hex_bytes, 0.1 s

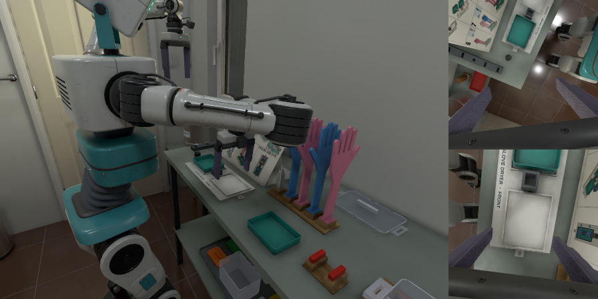R 38 412 761, -6 99 11, 86 -1 50, 119. L -196 99 1024, 0 100 0, -45 0 -89, 128. Base. Camera 497, 1 39 92, 100 -2 0

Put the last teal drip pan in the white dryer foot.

6917ED80780579E80111A800800800800800800000800800800
